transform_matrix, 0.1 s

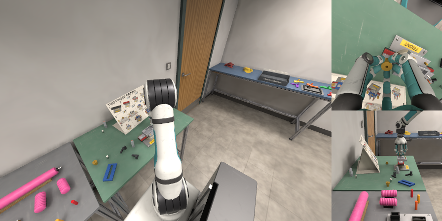R 448 -359 111, 0 1 -100, 58 82 0, 26, tips 0 -20 147, 19 -6 147, 13 17 146, -12 17 147, -20 -7 147. Base. Camera -7 116 771, 47 -62 -63, -80 -60 0
matrix: -0.816 0.579 -0.002 0.448 0.579 0.816 0.006 -0.359 0.006 0.004 -1.000 0.111; gripper: 0.026; thumb: 0.000 -0.020 0.147; index: 0.019 -0.006 0.147; middle: 0.013 0.017 0.146; ring: -0.012 0.017 0.147; little: -0.020 -0.007 0.147
base: 0.000 0.000 0.000

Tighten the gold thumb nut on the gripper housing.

matrix: -0.539 0.842 -0.001 0.448 0.842 0.539 0.007 -0.358 0.007 0.003 -1.000 0.110; gripper: 0.010; thumb: 0.000 -0.018 0.146; index: 0.017 -0.005 0.146; middle: 0.012 0.016 0.145; ring: -0.010 0.014 0.146; little: -0.019 -0.007 0.146
